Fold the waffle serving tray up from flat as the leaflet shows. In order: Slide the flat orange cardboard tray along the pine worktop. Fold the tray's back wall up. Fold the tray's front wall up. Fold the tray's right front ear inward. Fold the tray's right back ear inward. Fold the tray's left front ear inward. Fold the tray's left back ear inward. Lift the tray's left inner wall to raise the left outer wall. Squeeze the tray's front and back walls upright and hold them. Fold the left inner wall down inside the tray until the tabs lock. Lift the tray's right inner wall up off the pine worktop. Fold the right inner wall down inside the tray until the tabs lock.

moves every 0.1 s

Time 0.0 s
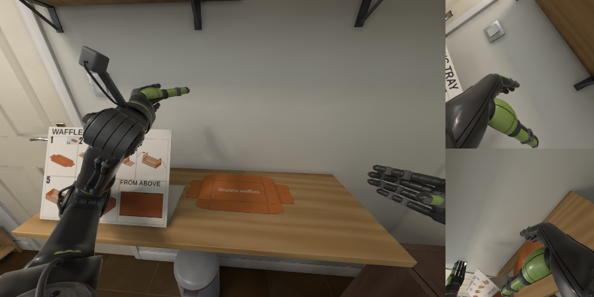C527 R581543304408493538535524591096t515488623i521606624m504606625r487607622l472604602e616606222 L465510359556483581582501443096t515512623i521394624m504394625r487393622l472396602e411575321 E528527

R500499499 L500499499
E490504
E465515
E431530
E403542
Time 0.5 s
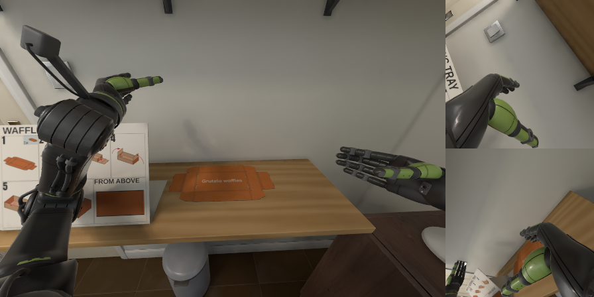C531 R567542317402493521519524595096t515488623i521606624m504606625r487607622l472604602e615605242 L443508351541483589591501458096t515512623i521394624m504394625r487393622l472396602e396574304 E518531

E391548
E399544
E426532
hold
hold
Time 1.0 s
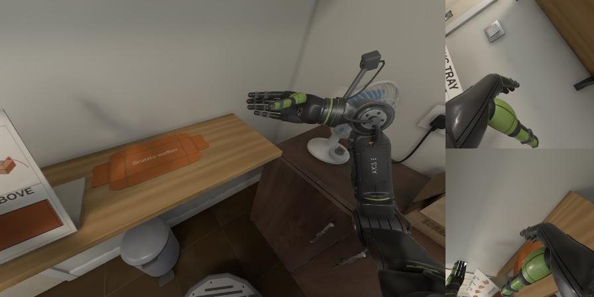C542 R523538338403493478477524594096t515488623i521606624m504606625r487607622l472604602e599601290 L397504317500483599600501500096t515512623i521394624m504394625r487393622l472396602e374570255 E494542

hold
hold
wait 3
B499500504
B497502515
B495504531
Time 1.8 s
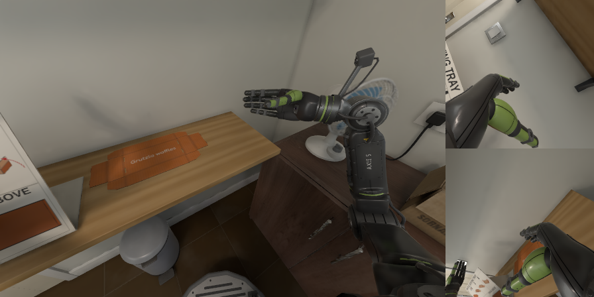C542 R522538338403492477476524594096t515488623i521606624m504606625r487607622l472604602e597601290 L396504315499484599600501501096t515512623i521394624m504394625r487393622l472396602e373569253 E493542

B492505547
B490506559
B488506565
B487507569
B488507567
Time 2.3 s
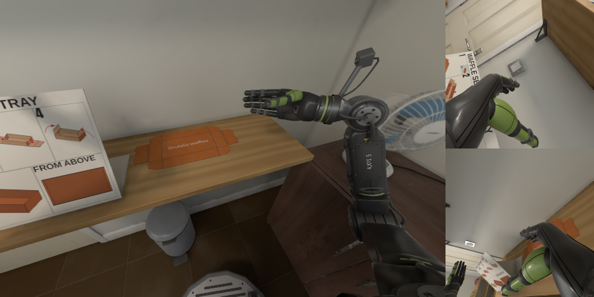C542 R522537338403493477476524594096t515488623i521606624m504606625r487607622l472604602e598601291 L396504315499483599600501501096t515512623i521394624m504394625r487393622l472396602e374569253 E493542

B489506562
B491505552
B493504539
B496502523
hold
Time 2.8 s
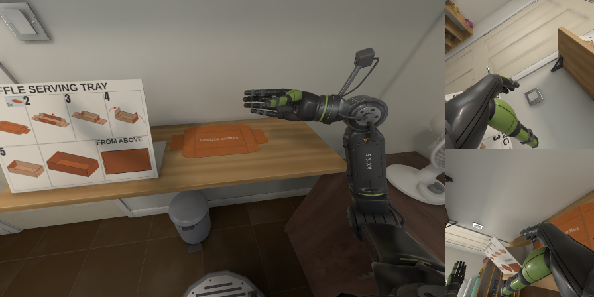C542 R522537338403493477476524594096t515488623i521606624m504606625r487607622l472604602e598601291 L396504315499483599600500501096t515512623i521394624m504394625r487393622l472396602e374570254 E493542

hold
hold
hold
hold
hold
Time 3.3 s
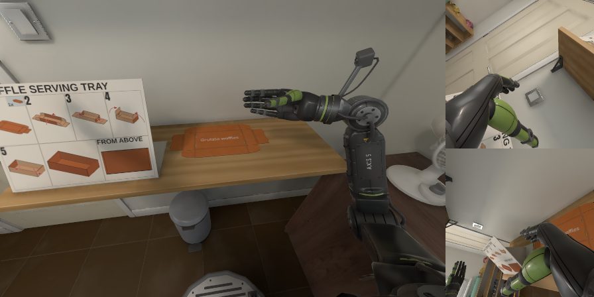C542 R522537338403493477476524594096t515488623i521606624m504606625r487607622l472604602e598601291 L396504315499483599600501501096t515512623i521394624m504394625r487393622l472396602e374569253 E493542

R501496499 L501496499
R501490499e500491500 L501490499e500491500
R500484500e500484499 L501483499e500484498
R500477499e500478500 L500477499e500478499
R500474499e500476503 L500474499e501476504
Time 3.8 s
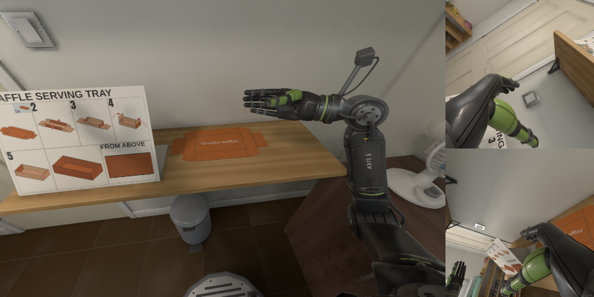C542 R522537338403492477476524594096t515488623i521606624m504606625r487607622l472604602e598600291 L396504315499483599600501501096t515512623i521394624m504394625r487393622l472396602e374569254 E493542

R501474499e500477503 L501475499e501477503
R501479499e500479500 L501478499e500479501
R501478499e500479500 L501478499e500479500
R500478499e500479500 L500478499e500479500
R500479499e500480500 L500479499e500480499
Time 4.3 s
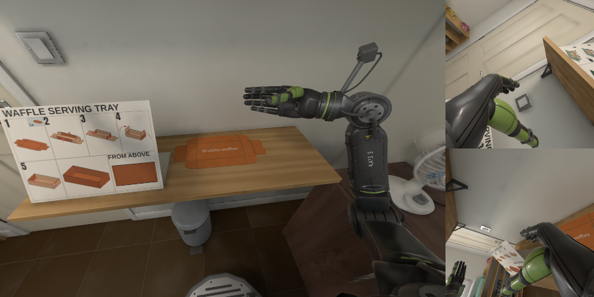C542 R522536338403493477476524594096t515488623i521606624m504606625r487607622l472604602e598599292 L396503315499483599600501501096t515512623i521394624m504394625r487393622l472396602e374568255 E493542

R501480499e500480499 L501479499e500480500
R501479499e500480499 L501478498e500479500
R501478499e500479500 L501478498e500479500
R501480499e500481499 L501480499e500481498
R500485498e499484496 L501485499e499484495
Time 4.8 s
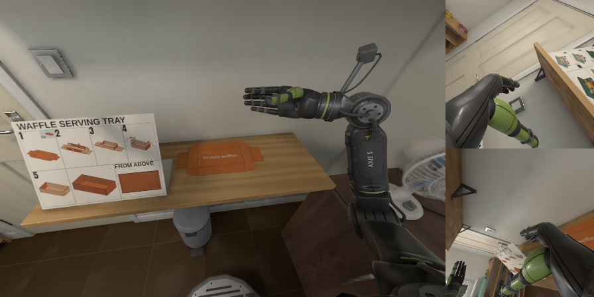C542 R522536338403493477476524594096t515488623i521606624m504606625r487607622l472604602e598599292 L396503315499484599600501501096t515512623i521394624m504394625r487393622l472396602e374568254 E493542

R500492498
L500498498
hold
hold
R501499499
hold
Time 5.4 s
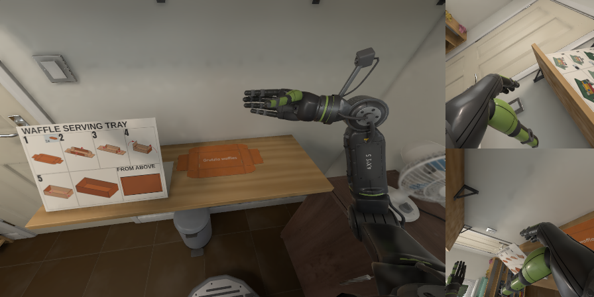C542 R522538338403493477476524594096t515488623i521606624m504606625r487607622l472604602e598601291 L396504315499483599600501501096t515512623i521394624m504394625r487393622l472396602e374570253 E493542

R500498498500500501500
R498494496498498503500e500499501
R495490494494496507500e501497501
R492485491490493512500e501497502
R490479489486491516500e501497502
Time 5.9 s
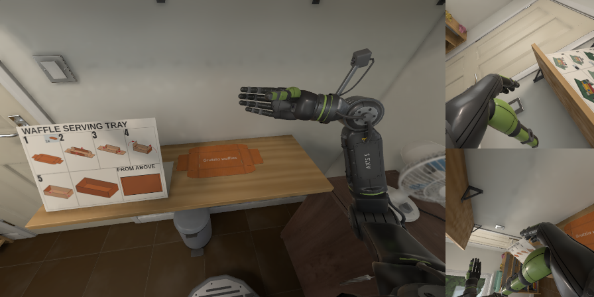C542 R519532335407477471465530589096t515488623i521606624m504606625r487607622l472604602e598600291 L396504315499483599600501501096t515512623i521394624m504394625r487393622l472396602e374569253 E493542

R490475488482489519500e501496503
R491471487477486522500e502495503
R493469490471483525500e502495503
R496468495465481527500e502494503
R499470501459479528500e502494503
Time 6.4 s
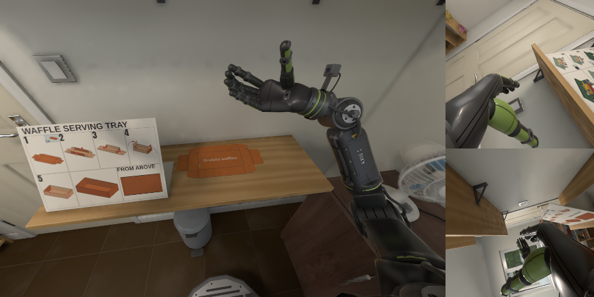C542 R516514331438425475426545550096t515488623i521606624m504606625r487607622l472604602e599597293 L396505315499483599600500501096t515512623i521394624m504394625r487393622l472396602e374570253 E493542

R502475510454478528500e502494503
R503481520449477528500e502493504
R503491529445476527500e502493504
R501504538441476527500e502492504
R498518544438477527500
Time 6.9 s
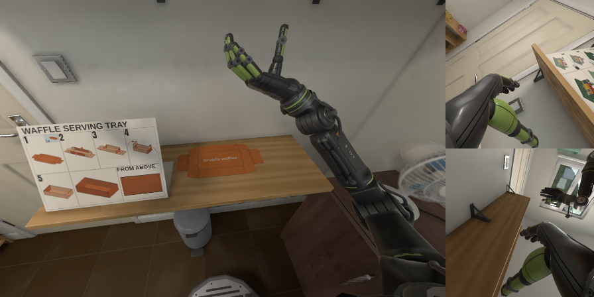C542 R518509349479415549404510476096t515488623i521606624m504606625r487607622l472604602e600593295 L396504315499483599600501501096t515512623i521394624m504394625r487393622l472396602e374570253 E493542

R495532545437480526500
R493547543436483525500
R491559538436486525500
R490567530438490523500e503493502
R490573520440494520500e504491502
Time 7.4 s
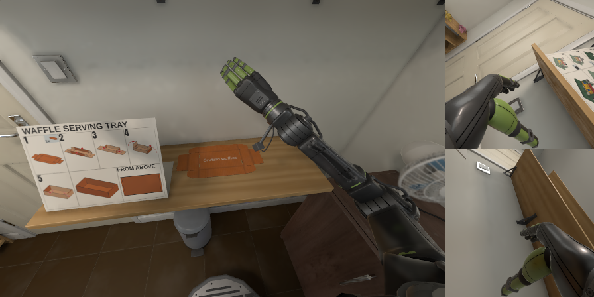C542 R513542372477503597424437485096t515488623i521606624m504606625r487607622l472604602e602590296 L396505315499483599600500501096t515512623i521394624m504394625r487393622l472396602e374570253 E493542

R493574510443499518500e504491502
R495572500447502515500e503493502
R498567493452504512500e503493502
R500560488458506509500e503494501
R502550485465507507500e502494501
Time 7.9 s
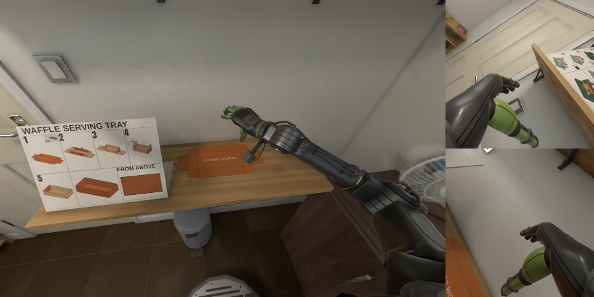C542 R510581369472574562442436551096t515488623i521606624m504606625r487607622l472604602e603586297 L396505315499483599600500501096t515512623i521394624m504394625r487393622l472396602e374570253 E493542

R503539484472507504500e502495501
R504531486477506502500e501497501
R503520489484505502500e500498501
R502511493491503501500e500498501
hold
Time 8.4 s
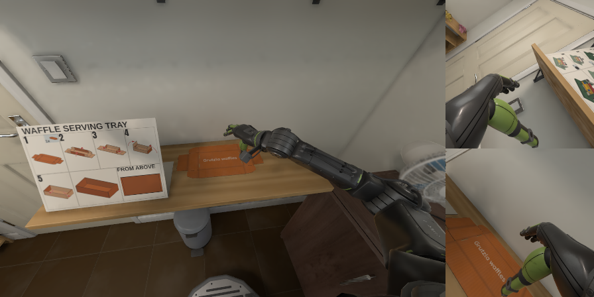C542 R511595363474589538449454573096t515488623i521606624m504606625r487607622l472604602e604585297 L396505315499483599600500501096t515512623i521394624m504394625r487393622l472396602e374570253 E493542

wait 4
R501498499
hold
R501498499
hold
hold
hold
R500499502 L508501501496507500500
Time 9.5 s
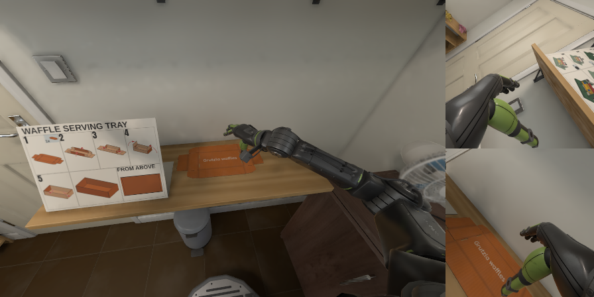C542 R511594363474589538449454573096t515488623i521606624m504606625r487607622l472604602e604584297 L396505315500484599600500500096t515512623i521394624m504394625r487393622l472396602e374570253 E493542

R500500505501500501500 L515503503492514500500
R500500506 L518503504491517500500
R500500507502500501500 L519503504491517501500
R500500507502500501500 L521504502492517502500
R500500507 L522505500492517502500
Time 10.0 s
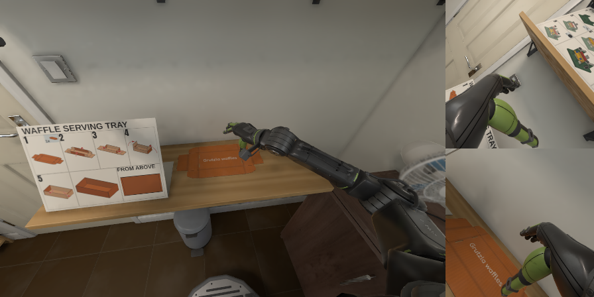C542 R511595367472587540450451572096t515488623i521606624m504606625r487607622l472604602e603585297 L407508318531501595595499469096t515512623i521394624m504394625r487393622l472396602e374570254 E493542

R500500507501500501500 L524505499492517503500e499500500
R500500507502500501500 L525505498493517504500
R500500506502500501500 L527505497494518505500
R500500507 L528505496495518505500
R499500507501500501500 L529506496496517506500
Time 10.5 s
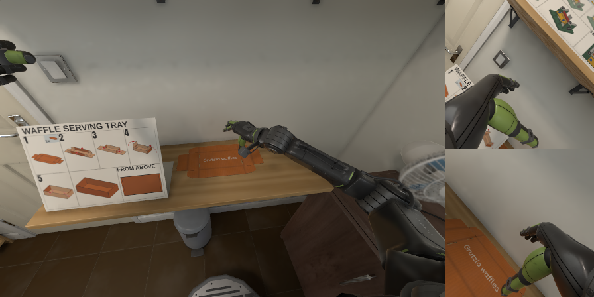C542 R510595372471586542451449571096t515488623i521606624m504606625r487607622l472604602e601586298 L422512317559515579580501440096t515512623i521394624m504394625r487393622l472396602e375570256 E493542

R499500507 L530508496497518507500
R500500506501500501500 L531509496498518507500
R500501505 L531510496498517507500
R500502504 L532511496499517508500
R500502504 L531511497501517509500
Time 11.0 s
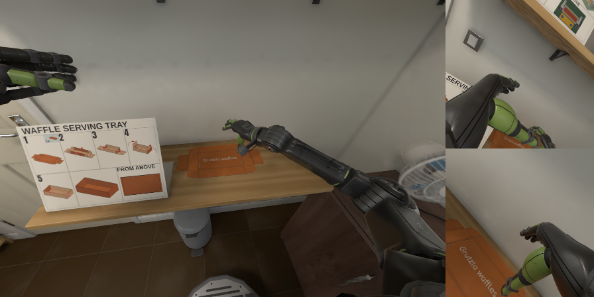C542 R510596375470585543451448570096t515488623i521606624m504606625r487607622l472604602e600587299 L439519314578528556556508418096t515512623i521394624m504394625r487393622l472396602e378573260 E493542

R500502504 L532514500502516510500
R500502503 L531516502503515511500
R500503503500500500500 L532520505505515512500
R500503503 L531522508506513512500
R500502503 L530525512507511513500
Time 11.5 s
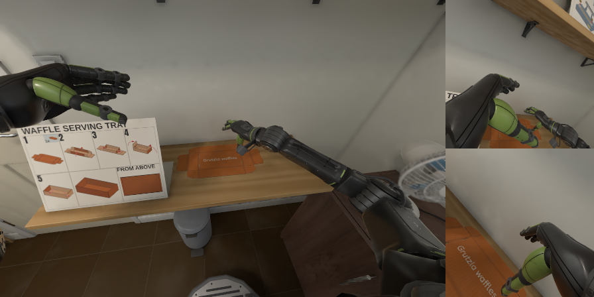C542 R509598378470586542451448570096t515488623i521606624m504606625r487607622l472604602e599587300 L456530317583542537529524407096t515512623i521394624m504394625r487393622l472396602e383580265 E493542

R500502503499500499500 L529528515507510514500
R500503504 L529531519508509514500
R500503504 L527532522508508515500
R500503503 L525534525509506516500
R499502503 L524536527509504516500
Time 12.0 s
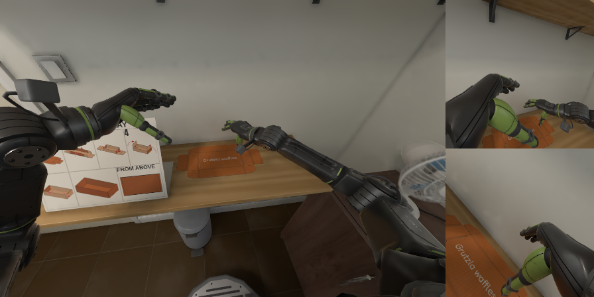C542 R509600380471586541451449571096t515488623i521606624m504606625r487607622l472604602e597587300 L471549329573560532505543410096t515512623i521394624m504394625r487393622l472396602e390589270 E493542

R499503502499500499500 L522537530508503516500
R500503502 L519536532507501516500
R500504501499500499500 L516536533507500515500
R499504500498500499500 L515536534507499515500
R499504500498500499500 L513537535507498516500
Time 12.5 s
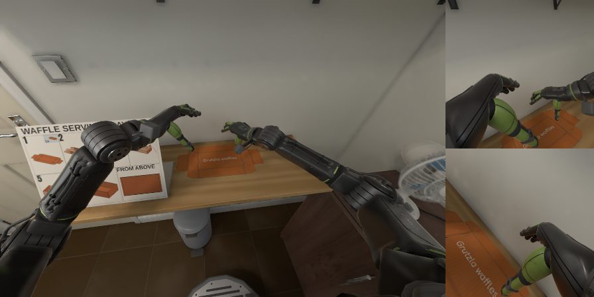C542 R508603381473588539450452572096t515488623i521606624m504606625r487607622l472604602e596587301 L480569347554574539488553416096t515512623i521394624m504394625r487393622l472396602e398594274 E493542

R500504501498500499500 L511535536507497516500
R500504501498500499500 L509535536506496515500
R499504501499500498500 L508535537505495515500
R499505500499500498500 L506535537504494516500
R499504500498500499500 L505535537503494516500
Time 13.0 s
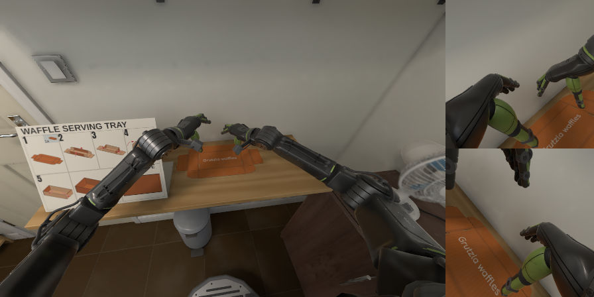C542 R508606382475590536448456574096t515488623i521606624m504606625r487607622l472604602e594587302 L483589368527583549477555420096t515512623i521394624m504394625r487393622l472396602e409598281 E493542

R499504500498500499500 L503535532500495513500
R499504501498500499500 L502535526497496510500
R499505501498500499500 L500536519492498507500
R499504500499500499500 L500533513489499505500
R499502499499500499500 L499520507492499503500
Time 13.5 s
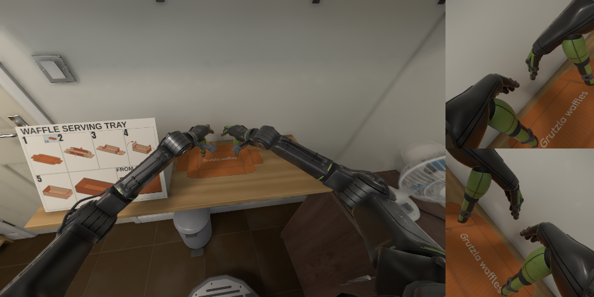C542 R508609382477591533448459575096t515488623i521606624m504606625r487607622l472604602e593587303 L484609379512591539473541413096t515512623i521394624m504394625r487393622l472396602e418597286 E493542

hold
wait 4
L499499499
R499499499
L499498498
hold
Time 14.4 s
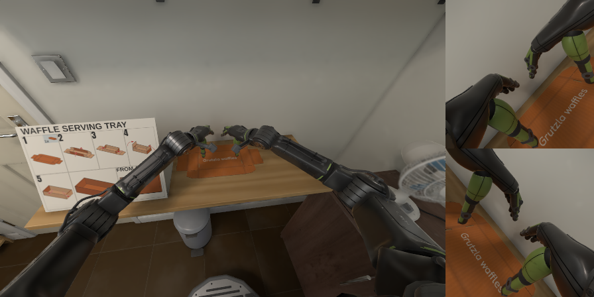C542 R508609383477592533448460575096t515488623i521606624m504606625r487607622l472604602e592587303 L484609379511591539473540413096t515512623i521394624m504394625r487393622l472396602e418597287 E493542

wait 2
Lm500501500
Li498500500m500515500r500508501l500501501
Li496500500m500547485r500538496l502520507
Li495500500m501555465r502563471l505552498
Lm502542453r502554450l507563471
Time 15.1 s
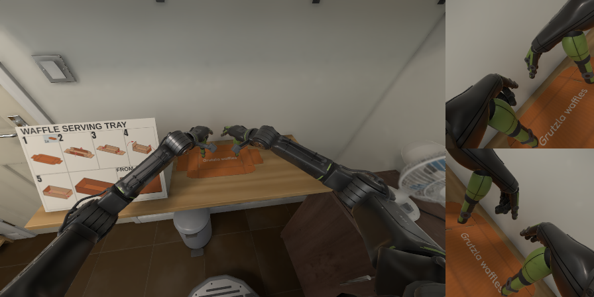C542 R508609383477592533448460575096t515488623i521606624m504606625r487607622l472604602e592587303 L484609379511591539473540413077t515512623i517395624m505446601r488447606l475434607e418597287 E493542

Li498500500m502518464r502527451l505542452
Lr501505473l502513461
Ll500500485
Lr501500498l501500498
Lt499510496m500500499r500500499
Lt498517492
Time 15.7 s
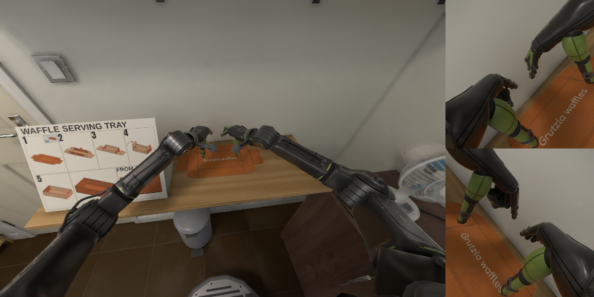C542 R508609383477592533448460575096t515488623i521606624m504606625r487607622l472604602e592587303 L484609379512591539473540413074t515514622i516394624m506456575r490460568l479462563e418597287 E493542

hold
Lt499510495
hold
Lt500503498
hold
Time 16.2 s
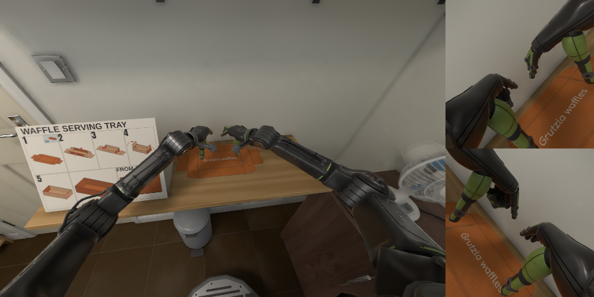C542 R508609383477592533448460575096t515488623i521606624m504606625r487607622l472604602e592587303 L484609379512591539473540413085t514525618i516394624m506456574r490460567l479462563e418597287 E493542

hold
hold
hold
Rt499489496
Rt498483492
Rt498484492
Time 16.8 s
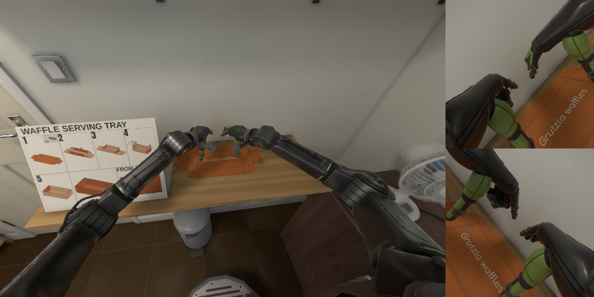C542 R508609383477592533448460575096t514476618i521606624m504606625r487607622l472604602e592587303 L484609379512591539473540413090t513530614i516394624m506456574r490460567l479462563e418597287 E493542

hold
hold
hold
hold
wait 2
R498508506497500498500 L499509507496500501500
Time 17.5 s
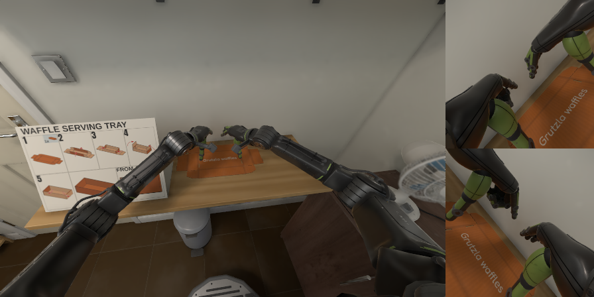C542 R508610383477592532448460575096t513470615i521606624m504606625r487607622l472604602e592587303 L484609379511592538473540412090t513530614i516394624m506456574r490460567l479462563e418597287 E493542

R496517514494500496500 L498518515493500502500
R495520518493500495500 L498522519492500502500
R496519517494500495500e481492513 L498521517493500501500
R497517511496500496500e485495509 L499519512495500501500
R499513506497500498500 L499515508497500501500
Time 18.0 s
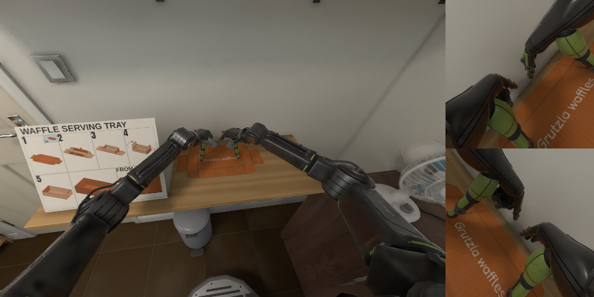C542 R506621391485596522445473579096t513470615i521606624m504606625r487607622l472604602e584585308 L483621387508596526472527408090t513530614i516394624m506456574r490460567l479462563e425594291 E493542

R500511501 L500513503498500501500
R499509499 L499510500
R499506499 L500506498
Rt499500500
Rt496501500
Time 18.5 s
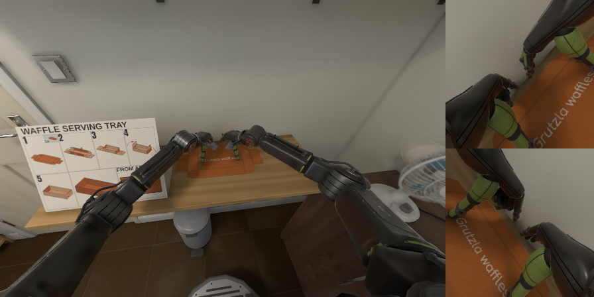C542 R506624391485597521445474579096t512470614i521606624m504606625r487607622l472604602e582586309 L483625388508597525471526408090t513530614i516394624m506456574r490460567l479462563e427594292 E493542

Rt493502500 Lt501499501
Rt492503500 L499501499
Rt496504501 L499504499t501498501
R501500499501500500500t503504503 L499507499t501498501
Rt511505504 L500507499t501498501
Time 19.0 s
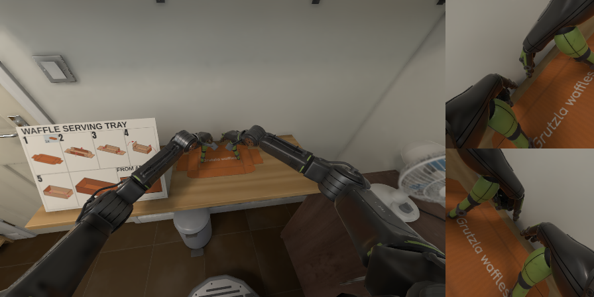C542 R506624392485597521445475579096t507473615i521606624m504606625r487607622l472604602e581586309 L483626389507597524471525408089t513530614i516394624m506456574r490460567l479462563e427594292 E493542

Rt515506505 Lt502498501
Rt518505503 L499506499
Rt517505502 Lt503499501
Rt514500499 B499500500
Rt507498498 Lt504499502 B492497500
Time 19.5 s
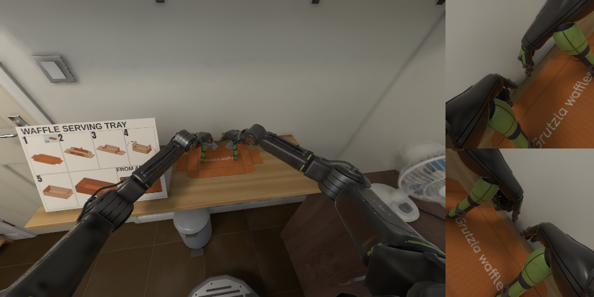C542 R506623392486597520444475579096t524476618i521606624m504606625r487607622l472604602e581585310 L483626389507597523471524407090t512530614i516394624m506456574r490460567l479462563e427594292 E493542

Rt499496498 Lt504496503 B479492500
Rt489495497 Lt506495503 B464487500
Rt485493495 Lt509500500 B453483500
Rt485493494 Lt510502500 B447481500
Rt490495495 Lt509503499 B447481500
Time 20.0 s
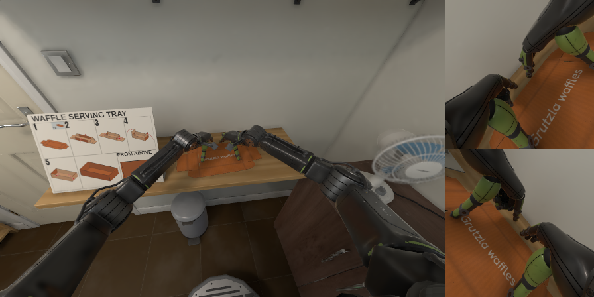C542 R506624391485597521445474579096t509468612i521606624m504606625r487607622l472604602e581586312 L483625388507597523471524408087t514527616i516394624m506456574r490460567l479462563e425594295 E493542

Rt495497496 B453483500
Rt500501501 Lt506500500 B462486500
Rt505503504 Lt505500500 B475491500
Rt506503504 Lt504500500 B489496500
Rt505502503 Lt502500500
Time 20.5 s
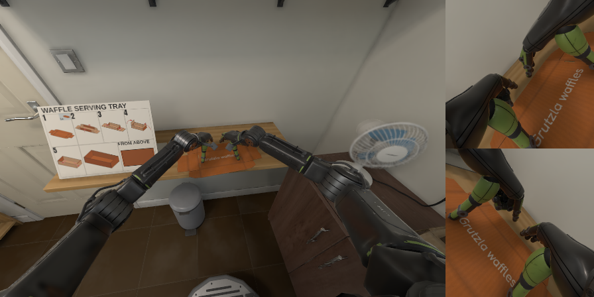C542 R506624392485596521445474579096t510470614i521606624m504606625r487607622l472604602e581586311 L482626389507597524471525408088t516528615i516394624m506456574r490460567l479462563e427594294 E493542

Rt504501501 Lt501500500
Lt499499501
Rt501498499 Lt497496503
Rt500499499 Lt495494504
Rt499498499 Lt495492504
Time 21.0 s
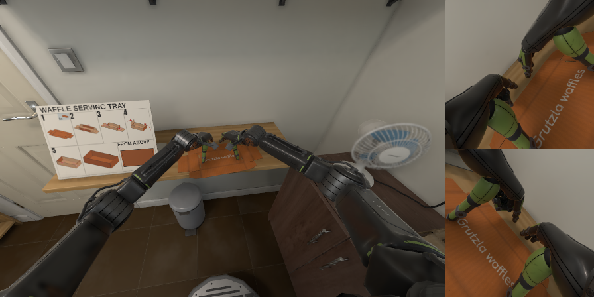C542 R506624392485597521445474579096t512471615i521606624m504606625r487607622l472604602e581586310 L483626389507597523471524407088t516529616i516394624m506456574r490460567l479462563e427594293 E493542

Rt499497497
Rt496497497 Lt495497501
Rt494497496 Lt495498500
R499497499500500500500t497499499 L499498499500500500500t495498501
R499491499t501502502 L499492499
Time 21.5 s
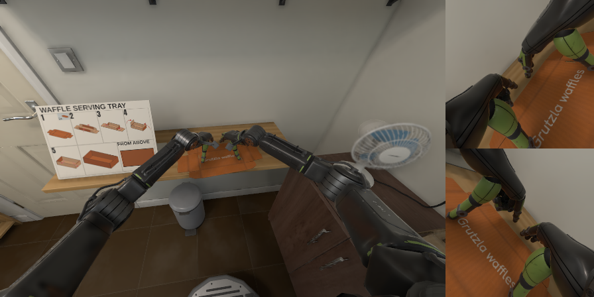C542 R506624391485597520445475580096t507468612i521606624m504606625r487607622l472604602e581586309 L483625388507598521472522407088t512528615i516394624m506456574r490460567l479462563e428593293 E493542

R499485501t505503504 L499486500
R499489506t505502502 L499488504t502501500
R498495513t504499500 L500494508503500500500t503502499
R497500517 L501501510
R497501517 L501503509
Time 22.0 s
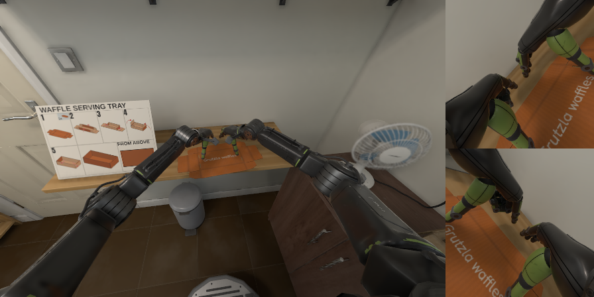C542 R505621398485597520445475579096t513471615i521606624m504606625r487607622l472604602e578583311 L483623392507597524472525407089t513529615i516394624m506456574r490460567l479462563e430592294 E493542

R498503512501500500500 L500504505501500499500
R499505507 L499505500
R499508502 L499507498
R500508499 L500506497
R501505493 L500505494
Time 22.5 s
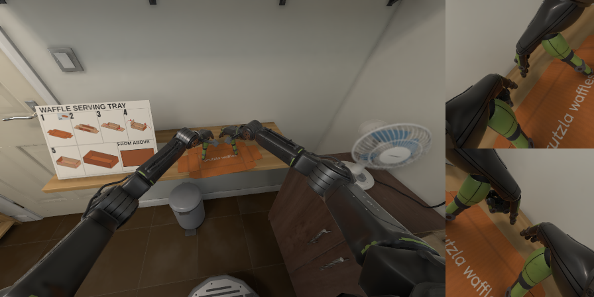C542 R505624401485596522445474579096t513471615i521606624m504606625r487607622l472604602e574584312 L484625393508597525472526408089t512529615i516394624m506456574r490460567l479462563e431592294 E493542

R502504487t500498499 L500504490
R503504481t501497498 L501504486t503499501
R504504478t502496497 L501504483
R504504476t503495497 L502504481t504499501
R504503476t502497498 L502504481
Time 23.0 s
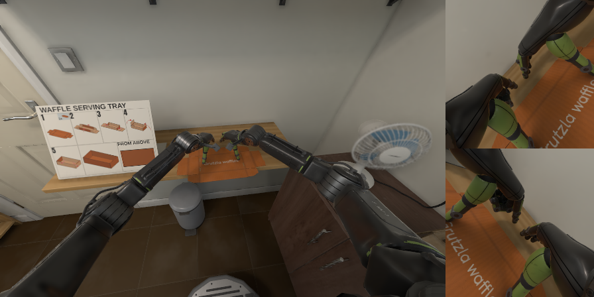C542 R506624391486597521445474579096t512468613i521606624m504606625r487607622l472604602e581586309 L485625386508597524472526408088t513528616i516394624m506456574r490460567l479462563e427596291 E493542

R504502479t497499499 L501504484t504500500
R503502483t495502500e512502494 L501504487
R502502490t494504502 L500504492
R501501496t497506503 L499503495
R501493499t504505504 L499495497
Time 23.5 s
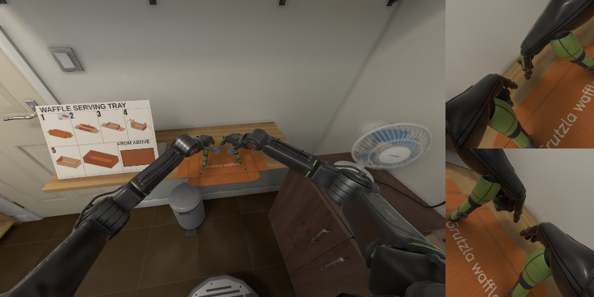C542 R507624386486597521445475579096t508472615i521606624m504606625r487607622l472604602e586587307 L485625382508597524472525407086t515526616i516394624m506456574r490460567l479462563e425598289 E493542

R500486500t508504503 L500488498t501502499
R500487499t510500501 L500488499501500500500
Rt503495498 Lt498503499
R500498498t498495497
L500498499t498502499
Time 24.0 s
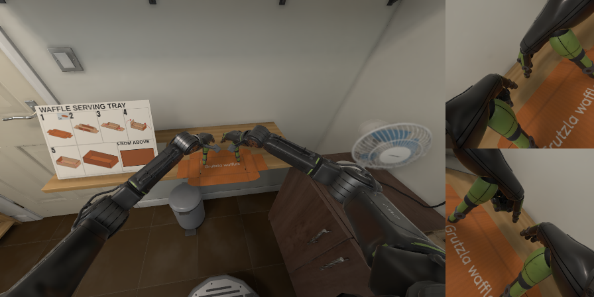C542 R508620386485597521445474579096t515473617i521606624m504606625r487607622l472604602e587586307 L485622381508597525472526408084t515525618i516394624m506456574r490460567l479462563e425597289 E493542

hold
hold
L500498499
hold
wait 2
R499490499 L504493487503499499500t501480508i499504501r500500499l500499497e494503495
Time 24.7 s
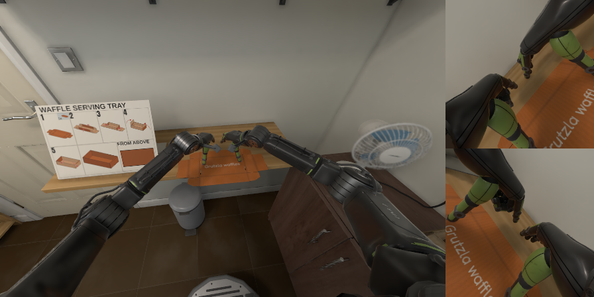C542 R508620385485597521445474579096t514470615i521606624m504606625r487607622l472604602e587586307 L485621381508596525472526408087t514527616i515395624m506456574r490460567l479462563e425597289 E493542

R500482500 L508489473507499498500
R502484502498499500500 L511491462509499498500i500504501
R504493504495499501500 L513494456510498498500t500491503i500503501
R506499507493499502500 L515495454511498497500t500494502i500508502r500499499l500500499
R507501508493499502500 L515497456511499497500t500498500i500501500
